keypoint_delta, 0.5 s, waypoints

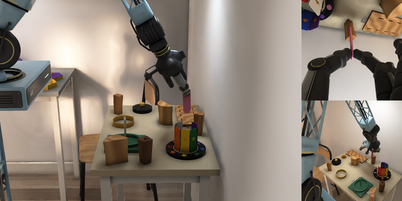R 127 464 1399, 47 85 23, -24 -12 96, 0, tips 0 -10 175, 30 97 175, 0 10 177, -30 95 176. Camera 1462, 0 34 94, 100 1 0

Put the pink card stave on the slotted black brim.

R500494489498503492501503492t500509496i500497501m500485493r500500500
